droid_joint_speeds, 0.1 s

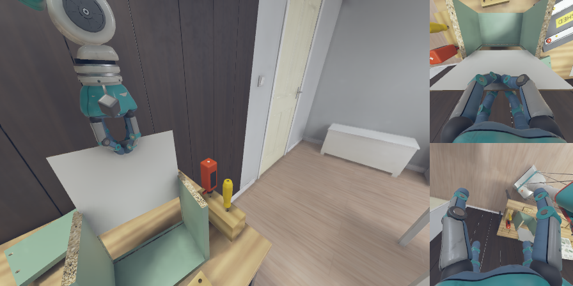R joints 5 147 6 82 -34 104 92, 308 -455 729, 0 0 -100, 0 100 0, 126, tips 0 -73 123, 72 0 123, 0 72 123, -72 0 123. L joints 114 29 -122 89 -57 51 -143, 474 94 345, 3 2 -100, -91 41 -2, 1, tips 0 7 122, 8 0 122, 0 -7 122, -7 0 122. Torso joints 645. Base. Head -15 26. Camera 165 -24 490, 87 -23 -45, -26 -97 0

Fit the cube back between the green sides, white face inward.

[0.00, 0.00, 0.00, 0.00, 0.00, 0.00, 0.00, 0.00, 0.000, 0.000, 0.000, 0.000, 0.000, 0.000, 0.000, 0.000, 0.000, 0.000, 0.000, 0.000, -0.26, -0.16, -0.08, -0.12, -0.18, -0.19, 0.09, 1.00, 0.000, 0.000, 0.000, 0.000, 0.000, 0.000, 0.000, 0.000, 0.000, 0.000, 0.000, 0.000, 0.000, 0.000, 0.000, 0.00, 0.00, 0.00]
